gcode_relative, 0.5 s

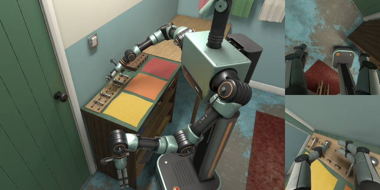R 516 -496 904, 75 16 -65, -16 -90 -40, 28, tips 0 -23 146, 12 22 147, -12 22 147. L 545 237 894, 0 0 -100, 0 -100 0, 126, tips 0 75 145, 12 -74 147, -12 -74 147. Base. Camera 581 764 1828, -19 -73 -66, -97 24 1

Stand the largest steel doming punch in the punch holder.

T1 G91 G1 X-21.9 Y-9.1 Z-7.7 A-1.5 B19.6 C-5.3 S27.9
